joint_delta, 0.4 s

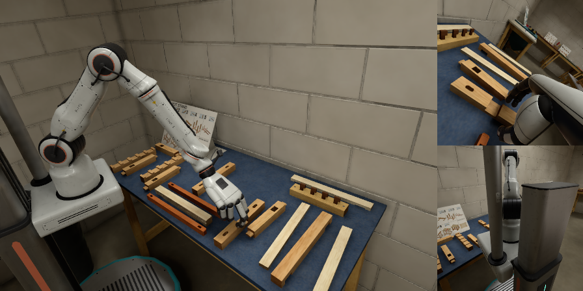R joints 31 36 118 -100 30 125, 506 -356 69, 0 0 -100, 24 -97 0, 62, tips 21 25 177, 34 108 179, 9 109 178, -14 57 94, -30 56 85. Torso joints 588. Base. Camera 96 -1011 804, 45 76 -47, 83 -55 -10

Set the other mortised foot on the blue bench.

R500500500500500500482t501509499i499493499m500493499r500500499l501500499 B500500500
